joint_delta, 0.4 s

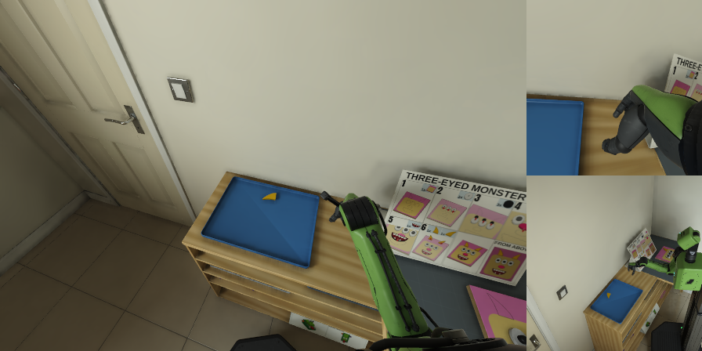R joints 3 25 123 -92 63, 481 -303 134, 21 14 -97, 62 -78 2, 31, tips 14 15 125, 15 78 126, 6 44 74, -10 40 66. Torso joints 752. Base. Head -7 46. Camera 131 -9 709, 69 -8 -72, -12 -99 0

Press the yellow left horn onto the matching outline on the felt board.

R498501501501502501t500501500i500500500m500500500r500500499 B500500554
